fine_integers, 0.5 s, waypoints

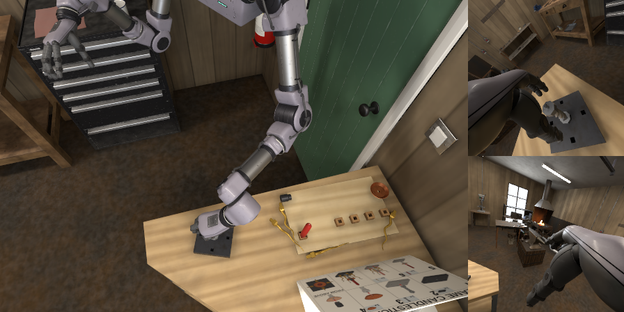R 503 -147 487, 22 52 -83, 88 26 40, 96, tips 15 -12 123, 26 105 124, 5 106 125, -16 106 122, -40 102 103. L 476 393 125, 0 0 -100, -76 65 0, 83, tips 15 2 124, 25 -96 125, 5 -96 126, -11 -40 66, -27 -38 59. Base. Camera 633 677 1100, -35 -38 -85, -72 70 -1
50317,-14674,48731,-16290,-23980,-8810,9600,1502,-1206,12306,2592,10545,12443,500,10635,12532,-1610,10620,12174,-3972,10203,10318,47561,39298,12479,13082,-28554,-17,8299,1518,231,12436,2496,-9563,12537,500,-9573,12563,-1131,-4010,6564,-2708,-3776,5903,0,0,0

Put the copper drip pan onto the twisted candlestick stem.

50325,-14702,48757,-16290,-23980,-8809,9600,1499,-1201,12307,2592,10539,12445,500,10631,12533,-1610,10615,12175,-3972,10200,10320,46925,39568,15917,13777,-27697,122,8349,1525,147,12438,2500,-9561,12528,500,-9523,12560,-1140,-4009,6575,-2745,-3811,5848,-7,-8,-2
